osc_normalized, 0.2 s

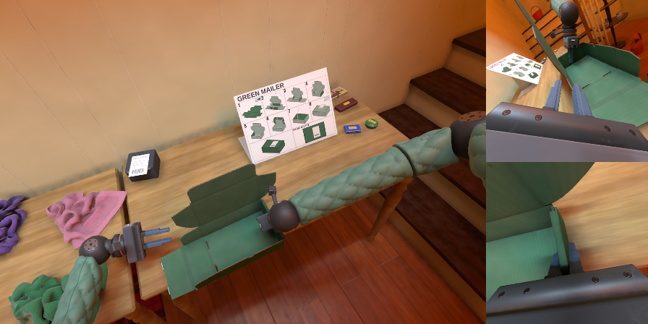R 674 -113 811, 50 1 -87, 2 -100 0, 9. L 723 224 897, -12 -98 -16, -68 20 -71, 22. Base. Camera 239 74 1659, 64 -18 -75, -39 -92 -11

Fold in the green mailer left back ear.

[-0.018, -0.001, -0.024, -0.005, 0.008, -0.036, 1.00, 0.016, 0.032, -0.023, 0.067, -0.504, -0.127, 0.65, 0.000, 0.000, 0.000]
